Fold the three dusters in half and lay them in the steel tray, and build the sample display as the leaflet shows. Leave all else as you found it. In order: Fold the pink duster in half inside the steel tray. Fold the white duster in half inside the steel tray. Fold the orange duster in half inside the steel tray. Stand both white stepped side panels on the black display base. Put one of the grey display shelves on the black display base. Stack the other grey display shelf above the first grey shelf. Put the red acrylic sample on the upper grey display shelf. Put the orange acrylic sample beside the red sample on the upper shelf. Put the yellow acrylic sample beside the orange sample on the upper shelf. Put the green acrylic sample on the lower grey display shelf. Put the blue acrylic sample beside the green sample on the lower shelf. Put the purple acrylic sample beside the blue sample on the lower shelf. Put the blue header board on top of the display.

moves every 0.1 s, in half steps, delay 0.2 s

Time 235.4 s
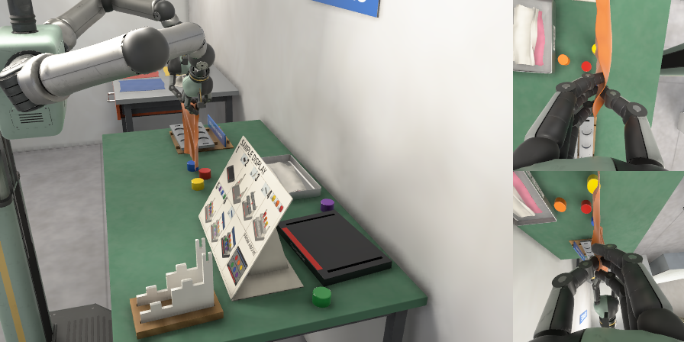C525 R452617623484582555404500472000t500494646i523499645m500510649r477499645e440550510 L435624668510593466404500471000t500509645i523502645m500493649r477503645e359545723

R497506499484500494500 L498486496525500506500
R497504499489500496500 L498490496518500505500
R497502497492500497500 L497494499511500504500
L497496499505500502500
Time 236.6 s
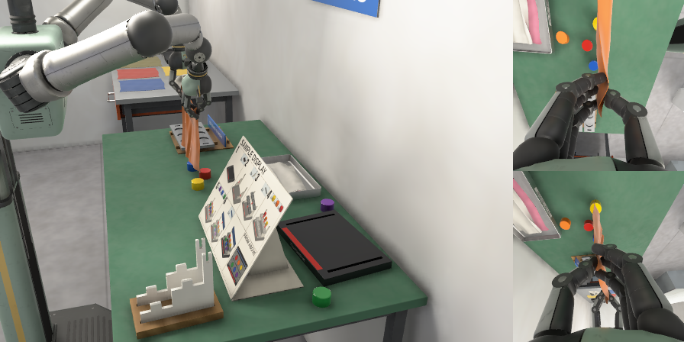C525 R452620622488591541404500472000t500494646i523499645m500510649r477499645e440544520 L436620668502600491404500471000t500508645i523502645m500493649r477503645e370533711

hold
hold
hold
hold
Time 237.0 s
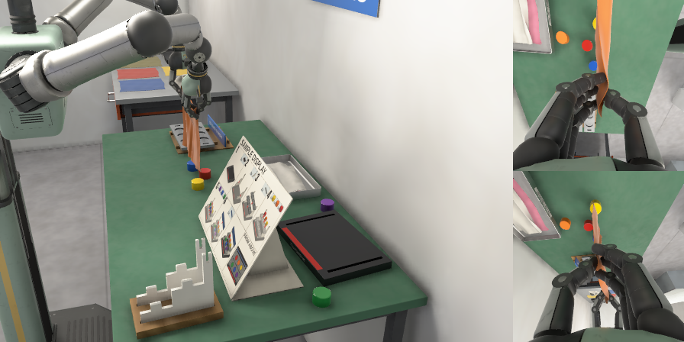C525 R452620622488591541404500472000t500494646i523499645m500510649r477499645e440544520 L436620668502600491404500471000t500508645i523502645m500493649r477503645e369533711

hold
hold
hold
hold
hold
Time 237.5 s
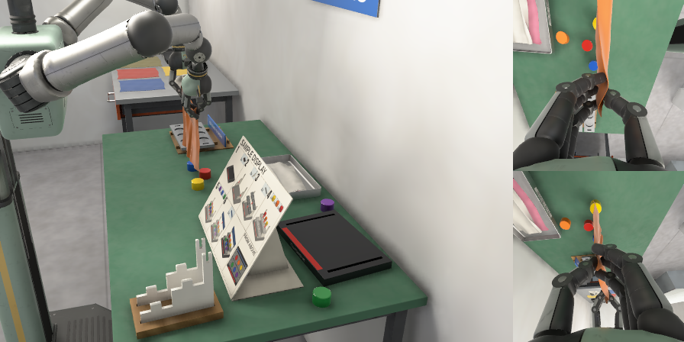C525 R452620622488591541404500472000t500494646i523499645m500510649r477499645e440544520 L436620668502600491404500471000t500508645i523502645m500492649r477503645e369533711

hold
hold
hold
hold
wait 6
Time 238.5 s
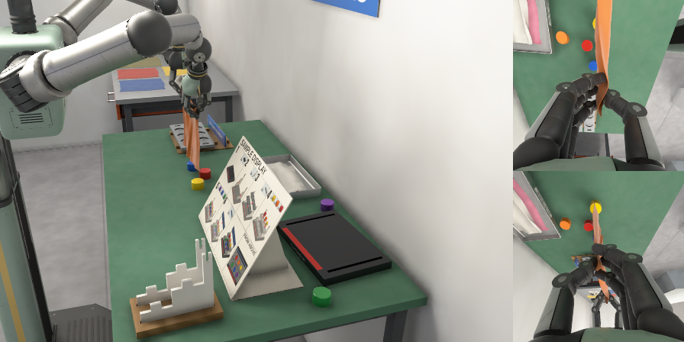C525 R452620622488591541404500472000t500494646i523499645m500510649r477499645e440544520 L436620668502600491404500471000t500508645i523502645m500492649r477503645e369533711

hold
hold
hold
hold
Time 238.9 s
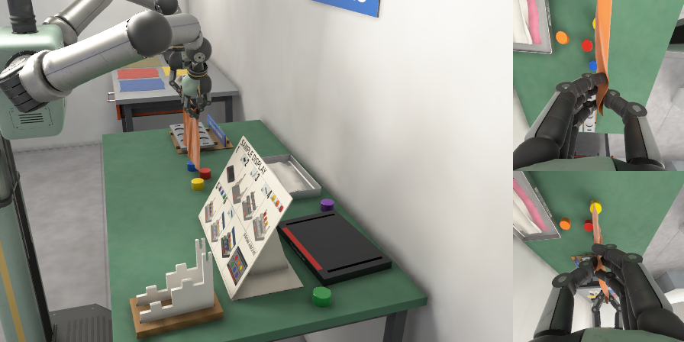C525 R452620622488591541404500472000t500494646i523499645m500510649r477499645e440544520 L436620668502600491404500471000t500508645i523502645m500492649r477503645e369533711

hold
hold
hold
hold
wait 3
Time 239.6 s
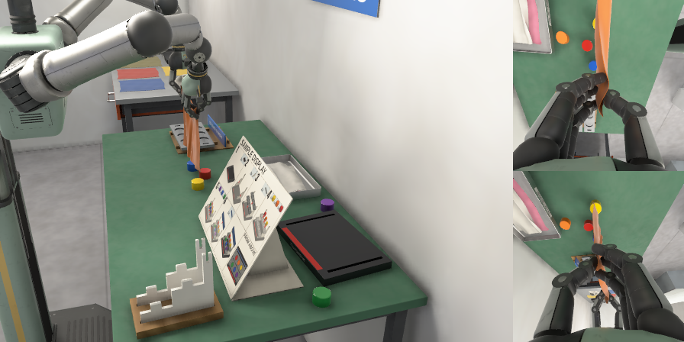C525 R452620622488591541404500472000t500494646i523499645m500510649r477499645e440544520 L436620668502600491404500471000t500508645i523502645m500492649r477503645e369533711

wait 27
B505501500
B513503500
B523505500
B533506500
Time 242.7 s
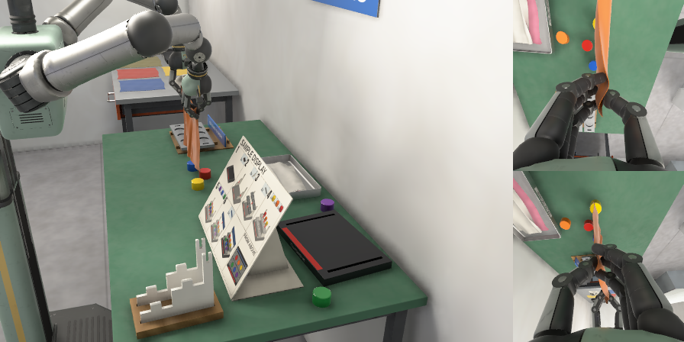C525 R452620622488591541404500472000t500494646i523499645m500510649r477499645e441544520 L436620668503600491404500471000t500507645i523502645m500492649r477503645e370533711

B540508500
B546509500
B548509500
B547509500
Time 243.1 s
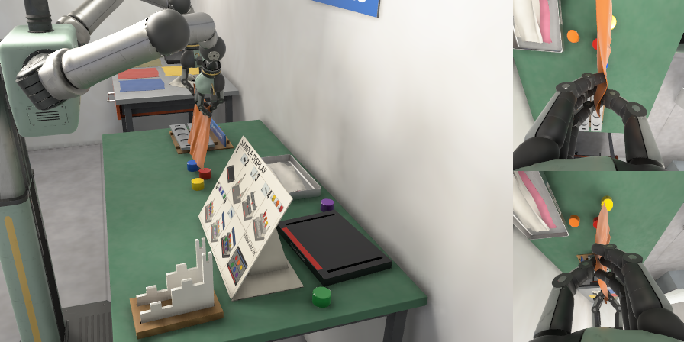C525 R464620629488591541404500472000t500494646i523499645m500510649r477499645e453544527 L448620674503600491404500471000t500507645i523502645m500492649r477503645e382533717

B545509500
B541509500
B535507500
B527505500
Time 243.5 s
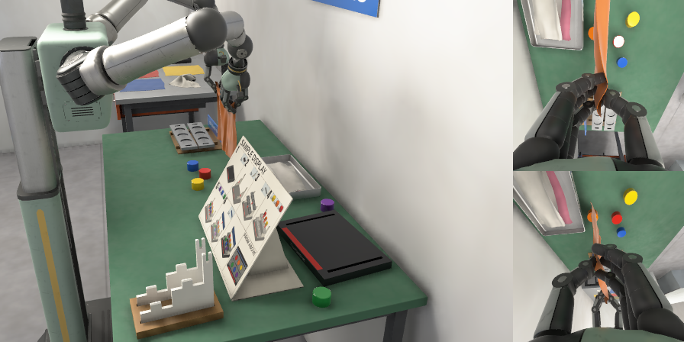C525 R483620639488591541404500472000t500494646i523499645m500510649r477499645e471544536 L467620684502600491404500471000t500507645i523502645m500492649r477503645e400533727

B518503501
B508502500
hold
R494496496
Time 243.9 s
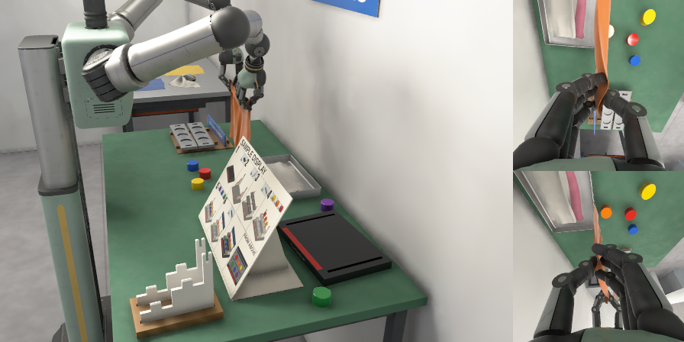C525 R495621645488591540404500472000t500494646i523499645m500510649r477499645e482544542 L478620691502600491404500471000t500507645i523502645m500492649r477503645e411532733

hold
hold
hold
hold
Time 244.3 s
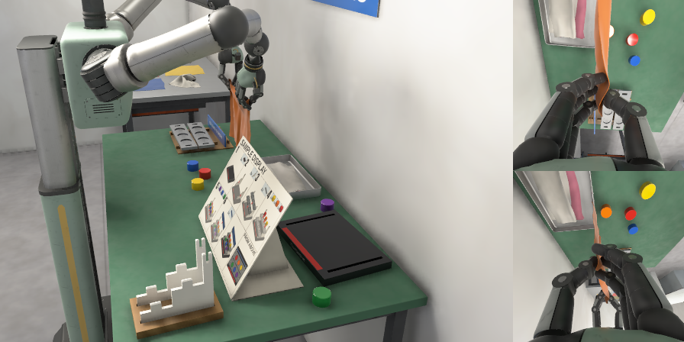C525 R494620644488591541404500472000t500494646i523499645m500510649r477499645e482544542 L477619690503600491404500471000t500507645i523502645m500492649r477503645e412532733

hold
hold
hold
hold
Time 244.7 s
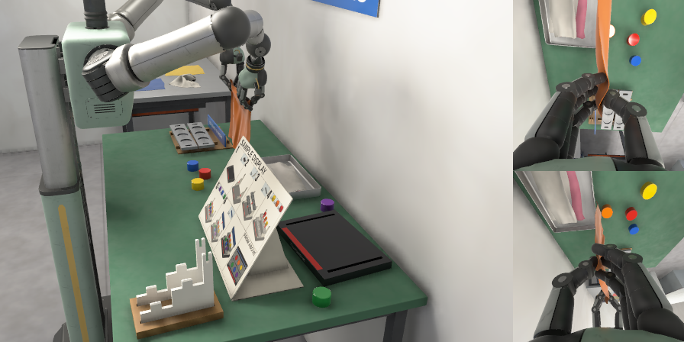C525 R495620645488591540404500472000t500494646i523499645m500510649r477499645e483544543 L478620691502600491404500471000t500507645i523502645m500492649r477503645e412533733

hold
hold
hold
hold
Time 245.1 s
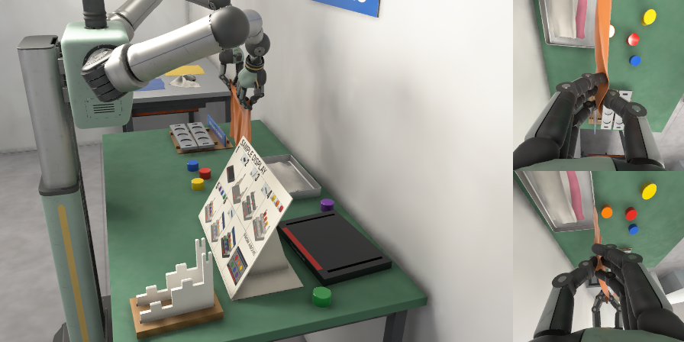C525 R494620645488591541404500472000t500494646i523499645m500510649r477499645e483544543 L478620690503600491404500471000t500507645i523502645m500492649r477503645e412533733

hold
hold
hold
hold
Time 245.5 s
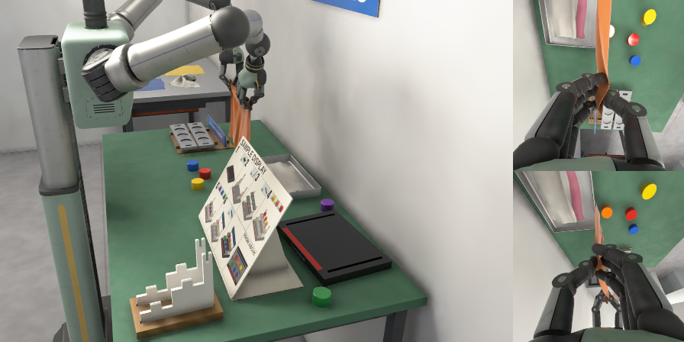C525 R494620645488591541404500472000t500494646i523499645m500510649r477499645e483544543 L478620690502600491404500471000t500507645i523502645m500492649r477503645e412533733

hold
R501500493 L501500493
R505500487497500499500 L506502489
R512502477495500498500 L512504479
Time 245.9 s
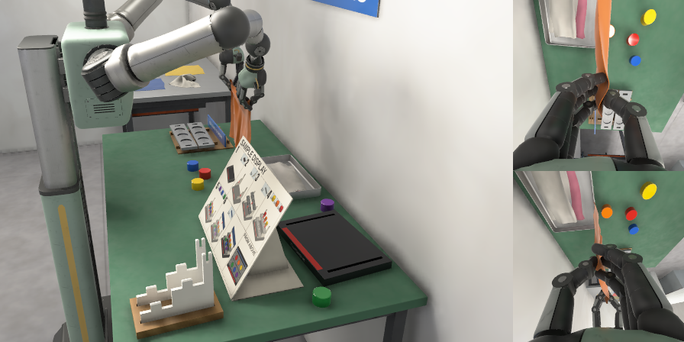C525 R494620645488591541404500472000t500494646i523499645m500510649r477499645e483544543 L478620690502600491404500471000t500507645i523502645m500492649r477503645e412533733

R520504471495500498500 L518506472503500501500
R525504462493500499500 L524508465
R527506457490500498500 L527508459
R528506456489500496500 L527510459502500499500
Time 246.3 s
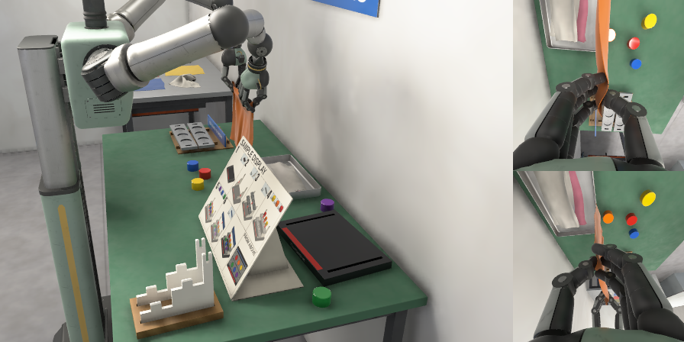C525 R497621641489592538404500472000t500494646i523499645m500510649r477499645e482544541 L481621687502600492404500471000t500507645i523502645m500492649r477503645e416533730

R528506456492500497500 L526510462504500500500
R527508459490500498500 L527510463e540500458
R525510464489500496500 L526512466e534502463
R525512469489500496500 L524516471
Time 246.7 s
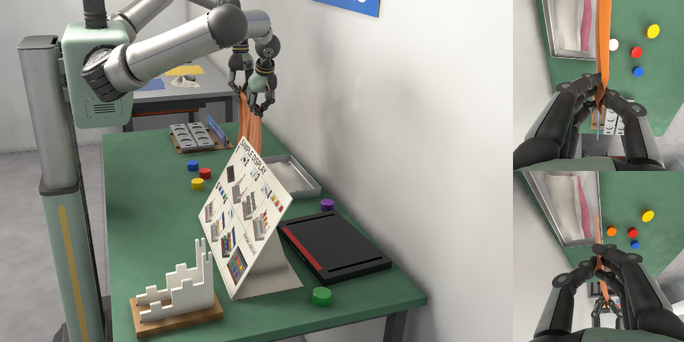C525 R504623632491594532404500472000t500494646i523499645m500510649r477499645e481542539 L488623678502600494404500471000t500507645i523502645m500492649r477503645e425533722

R525516473489500496500 L522518477
R523518478489500496500 L522520481502500499500
R520520482489500496500 L521522484
R515522484490500498500 L516524486
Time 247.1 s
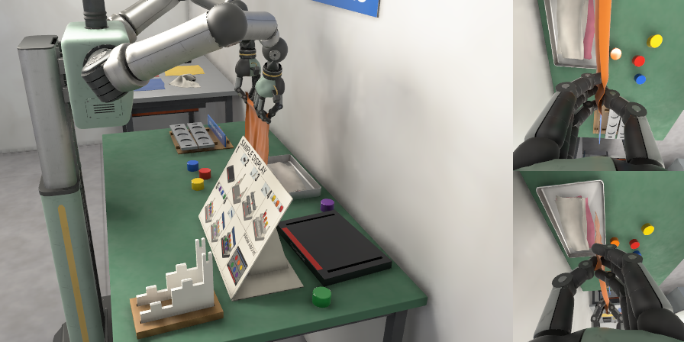C525 R510626625493597525404500472000t500494646i523499645m500510649r477499645e481542540 L494627671501600494404500471000t500507645i523502645m500492649r477503645e432535716

R510524489492500497500 L509524491
R506524493495500498500 L505524496
R501520497e504504514 L501520502
R499514498497500499500 L499514503
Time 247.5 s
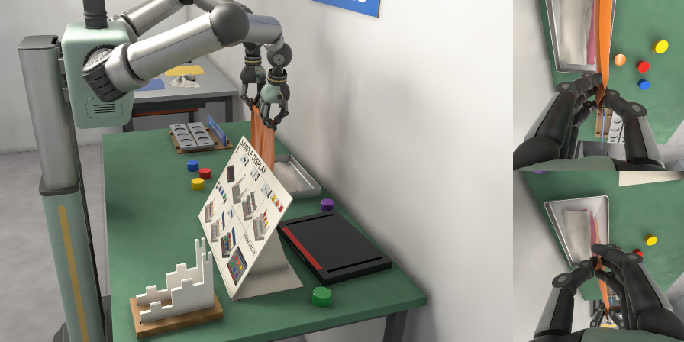C525 R514631621494598518404500472000t500494646i523499645m500510649r477499645e482542544 L498632668501600495404500471000t500507645i523502645m500492649r477503645e436538711

R499508498 L497510503
hold
R497500499
hold
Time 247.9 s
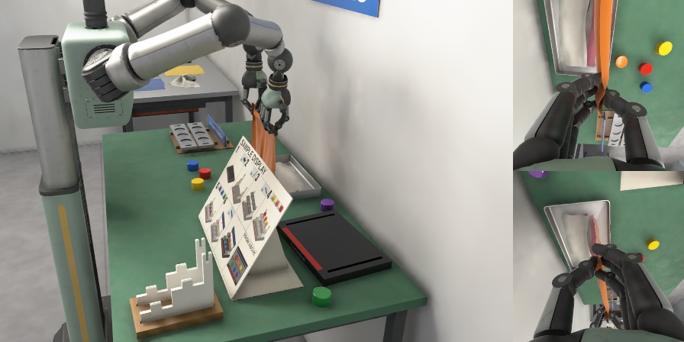C525 R515635621495598517404500472000t500494646i523499645m500510649r477499645e483543545 L499636667502600495404500472000t500507645i523502645m500492649r477503645e438540711

hold
hold
L495500504
hold
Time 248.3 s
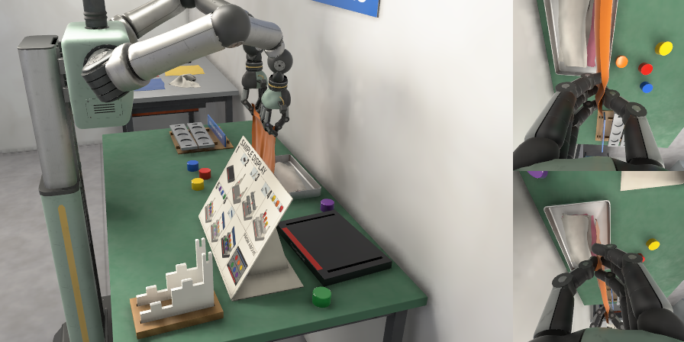C525 R515635621495598517404500472000t500494646i523499645m500510649r477499645e483543545 L499636667502600495404500471000t500507645i523501645m500492649r477503645e438540711

hold
hold
hold
hold
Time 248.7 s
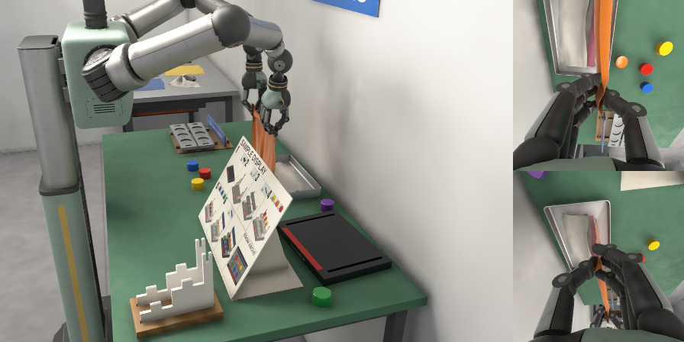C525 R515635621495598517404500472000t500494646i523499645m500510649r477499645e483543545 L499636667502600495404500471000t500507645i523501645m500492649r477503645e438540711

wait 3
R503496501 L501496506
R510494502501500497500 L508494507
R518492505500500496500 L516492510501500497500
R527488507502500495500 L524490513502500495500
R533486509502500495500 L531488514502500495500
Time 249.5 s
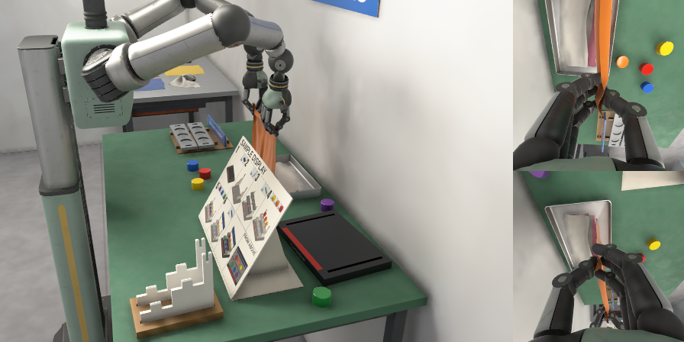C525 R516635621495598517404500472000t500494646i523499645m500510649r477499645e483543546 L500636668502600495404500471000t500507645i523501645m500492649r477503645e438540711

R537488509501500493500 L536488516502500495500
R539488509501500493500 L537488518501500493500
R542490510501500493500 L537490518503500492500
R540492510501500493500 L534494517504500494500e515516484
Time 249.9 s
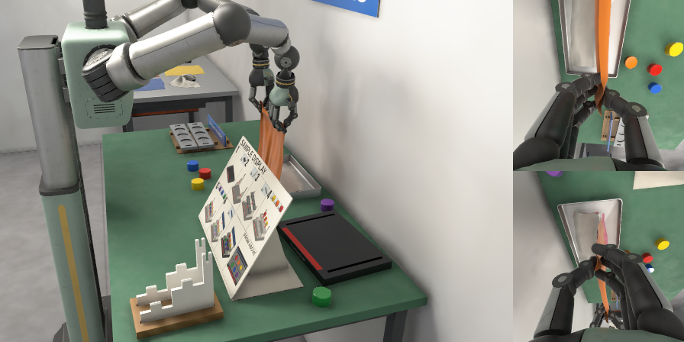C525 R523633623499598518404504471000t500494646i523499645m500510649r477499645e483543549 L507634670505600496404504472000t500507645i523501645m500492649r477503645e440540708

R537496509502500495500 L533496515502500495500e518524487
R535498508502502495500 L533498515502500495500e518522485
R535498508502502495500 L534498517502500495500
R535498508502500495500 L532500516503500497500
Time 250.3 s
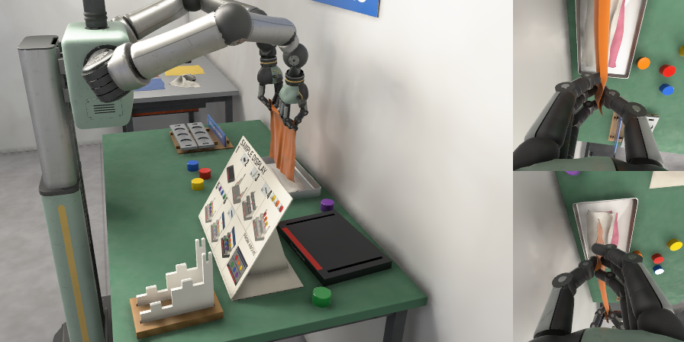C525 R532632626503598519405508471000t500494646i523499645m500510649r477499645e484543554 L516633673510599497404509472000t500507645i523501646m500492649r477503645e442543706

R535498508501500493500 L532498516502500495500
R532500507 L528500514
R527502507500500496500 L525502515503498497500
R520504506 L517504514
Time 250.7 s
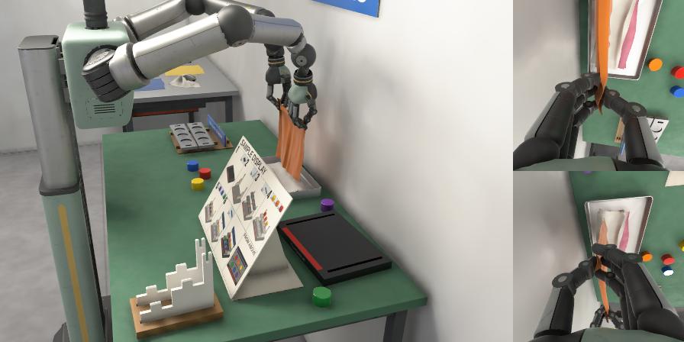C525 R539632628505598520405511472000t500494646i523499645m500510649r477499645e484545558 L523633675512599498405511472000t500507645i523501646m500492649r477503645e445545702

R512504503 L511504510501500497500
R507502501 L505504506
R504500498 L499502507
hold
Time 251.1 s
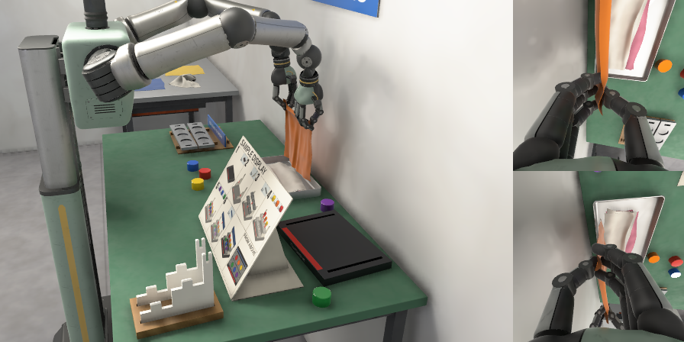C525 R545633630508598521405513472000t500494646i523499645m500510649r477499645e485547563 L529634676515599499405514472000t500507645i523501646m500492649r477503645e447547699

hold
hold
hold
R498500496 L496500506
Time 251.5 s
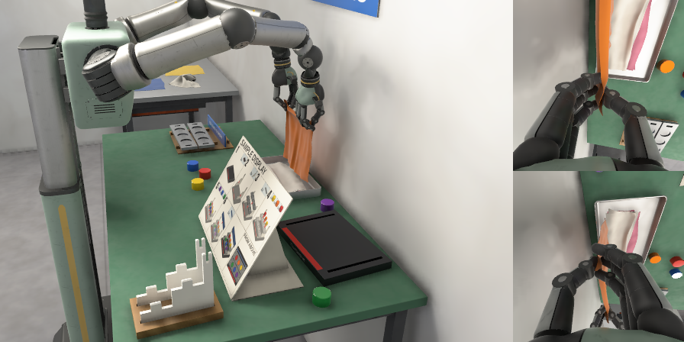C525 R546633630508598521405514471000t500494646i523499645m500510649r477499645e485547563 L529635677515599499405514472000t500507645i523501646m500492649r477503645e447548699

R498504496 L496502506
R497508497 L495506504
R497510497 L494510505
R495512498 L491512504
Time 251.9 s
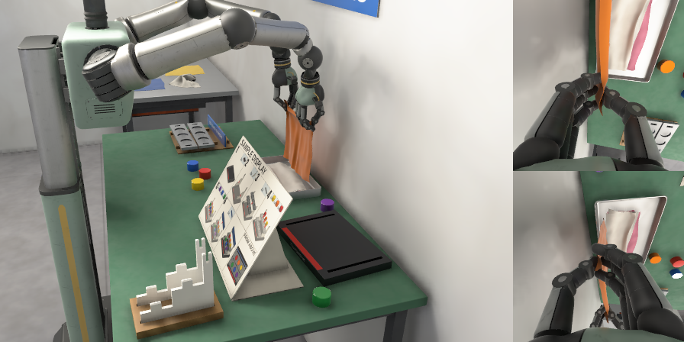C525 R546634630508598521405514471000t500494646i523499645m500510649r477499645e485547563 L529635677515599499405514472000t500507645i523501646m500492649r477503645e447548699

R494514496 L491514504
R491514495 L489516505
R489514496 L488514503e507522506
R487514495 L486514502501500502500
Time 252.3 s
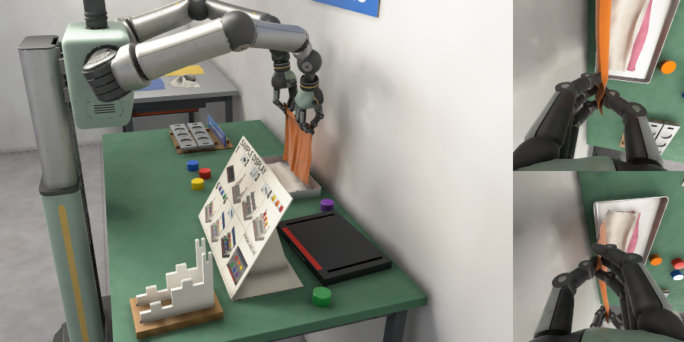C525 R545637630508598521405514472000t500494646i523499645m500510649r477499645e486549563 L529638676515599499405514472000t500507645i523501646m500492649r477503645e447550700

R484514494 L481516502
R481514493499500503500 L478514501501500502500
R479512492 L476512500499500503500
R477514493499500503500 L476514500
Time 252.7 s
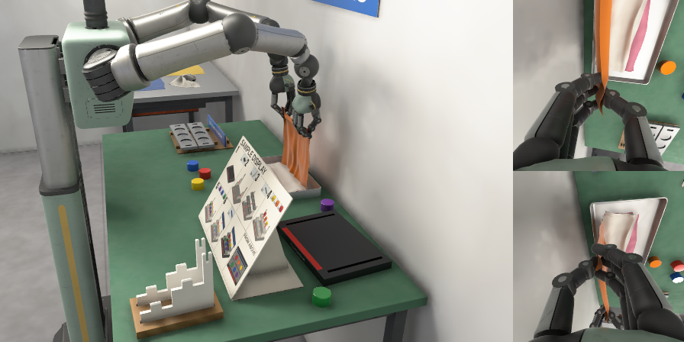C525 R543640629508598520405514472000t500494646i523499645m500510649r477499645e486550560 L527642676514599499405513472000t500507645i523501646m500492649r477503645e448552702

R477514493 L476516500499500503500
R478516490499502503500 L476516500
R476518491 L473518499500498504500
R476520491499500503500 L473520499
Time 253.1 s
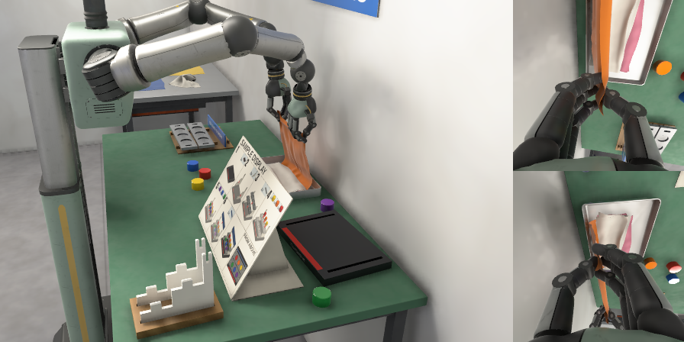C525 R539644628506598520405512471000t500494646i523499645m500510649r477499645e487551558 L523645675513599498405512472000t500507645i523501646m500492649r477503645e447554705

R476520491499500503500 L473522499499500503500
R473522490499500503500e501504497 L473522499499500503500
R473522490499500503500e501504497 L473522499
R473522490499500503500e503510497 L471524498500500504500
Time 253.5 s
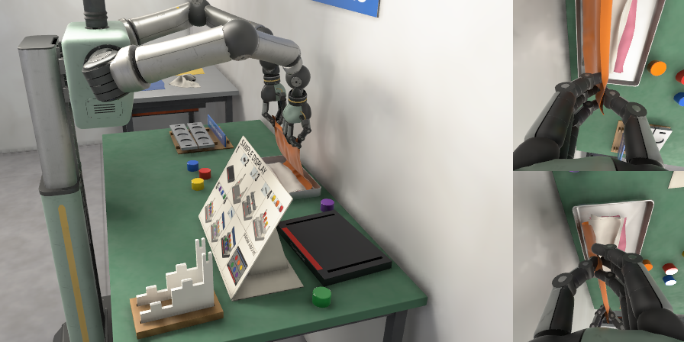C525 R535648627504598520405510471000t500494646i523499645m500510649r477499645e487553555 L519649673511599498405510471000t500507645i523501646m500492649r477503645e446556708

R473522490499502503500e505516496 L471524498
R473524490499500503500 L472524497
R474524492499500503500 L472524497499500503500
R474522492499500503500 L471524500500500504500
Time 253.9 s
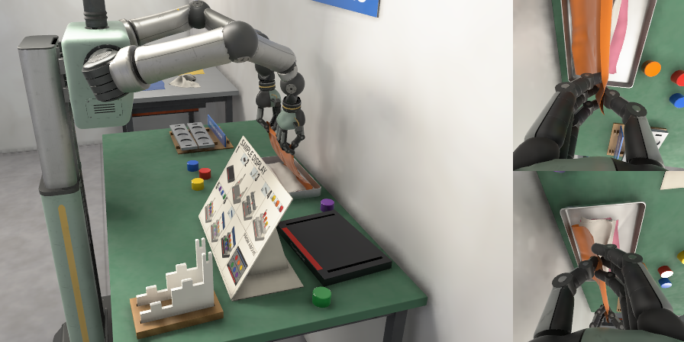C525 R529654625502598519404508472000t500494646i523499645m500510649r477499645e487554553 L513655672508600497404507472000t500507645i523501646m500492649r477503645e446558710

R474522492500500504500 L471524500500500504500
R477520493 L476520500e501508502
R481516493499502503500 L478516499501500502500e502506499
R486510493 L483512501501500502500e502506499
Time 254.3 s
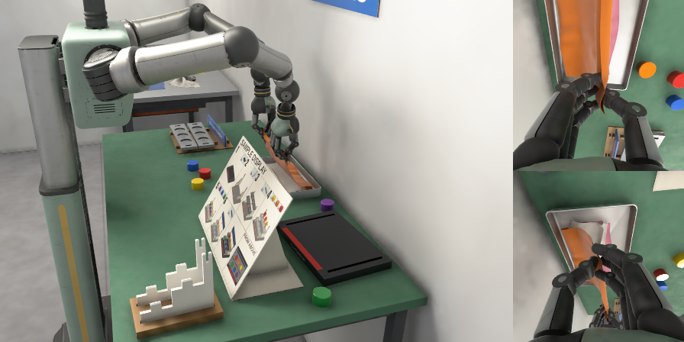C525 R524659623500598518404505471000t500494646i523499645m500510649r477499645e488557551 L508660670506600496404505472000t500507645i523501646m500492649r477503645e445561712

R489506496 L487508501
L491504504
hold
hold
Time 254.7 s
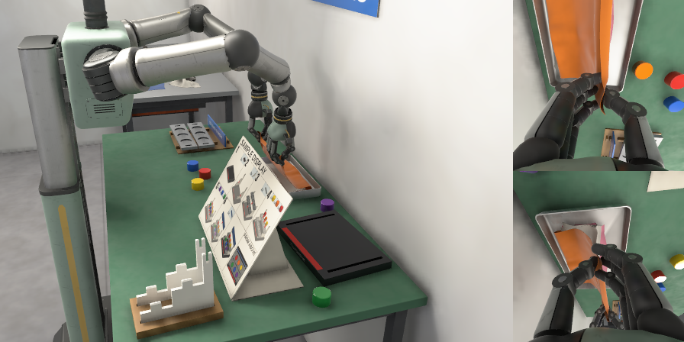C525 R521662622498598518404504472000t500494646i523499645m500510649r477499645e488558550 L505663669505600496404504472000t500507645i523501646m500492649r477503645e445562712

hold
hold
hold
hold
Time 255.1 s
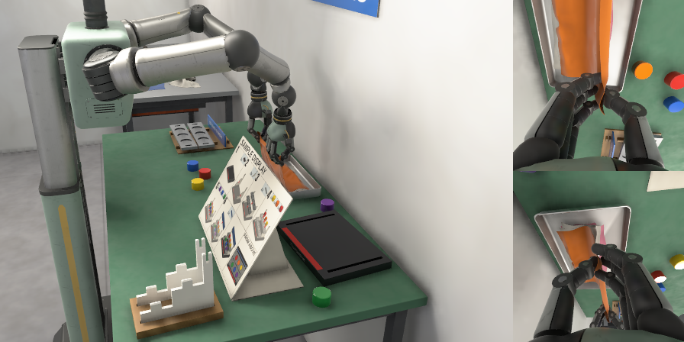C525 R521662623498598518404504472000t500494646i523499645m500510649r477499645e488559550 L505663669505600496404504472000t500507645i523501646m500492649r477503645e445562713

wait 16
R497496497 L494496505
R494494496 L491494504
R489490496 L487490501
R487486495 L483486501
R484482494 L481484502
R481480493 L480482500
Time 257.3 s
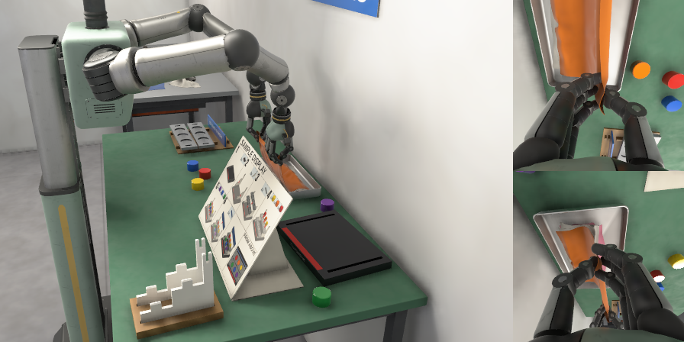C525 R520662622498598518404504472000t500494646i523499645m500510649r477499645e488558549 L504663669505600496404504472000t500507645i523501646m500492649r477503645e445561713

R481480493 L478480499
R481480493 L478480501
R481482493 L481484502
R484486494 L483486501
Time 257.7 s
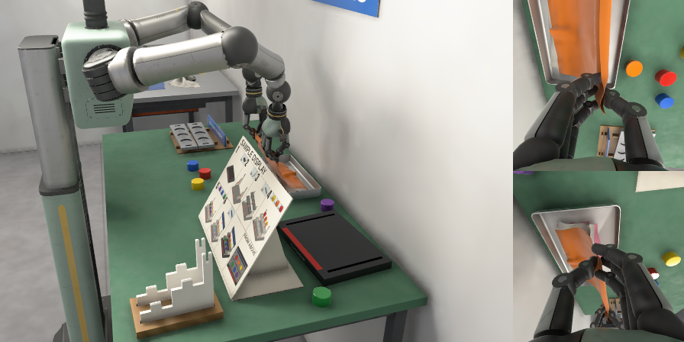C525 R516658621499598518404504472000t500494646i523499645m500510649r477499645e487556546 L500659668505600496404504472000t500507645i523501646m500492649r477503645e443559715

R489488496 L487490501
R492490497 L490492502
hold
hold
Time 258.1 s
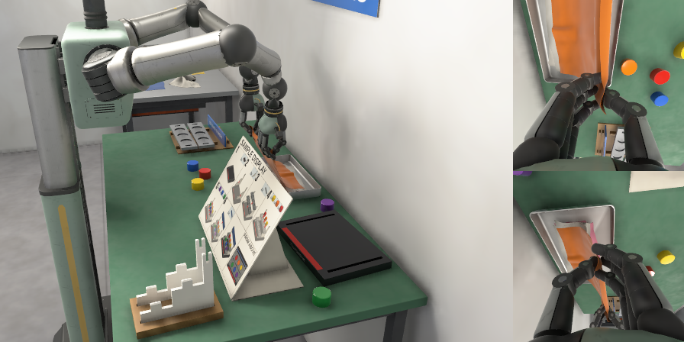C525 R514655620499598518404504472000t500494646i523499645m500510649r477499645e487554544 L497656667505600496404504472000t500507645i523501646m500492649r477503645e442558716

hold
hold
hold
hold
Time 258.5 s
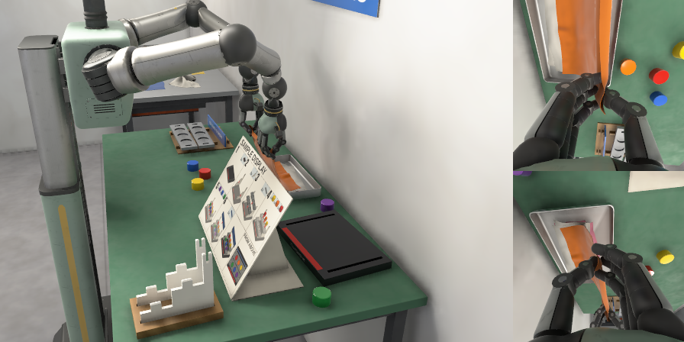C525 R513655620498598518404504472000t500494646i523499645m500510649r477499645e486554544 L497656667505600496404504472000t500507645i523501646m500492649r477503645e442558717

R497502499 L496502506
R497506499 L496506506
R497512499498500501500 L494512507
R496518500 L494518507499500503500
R496524502 L493524508
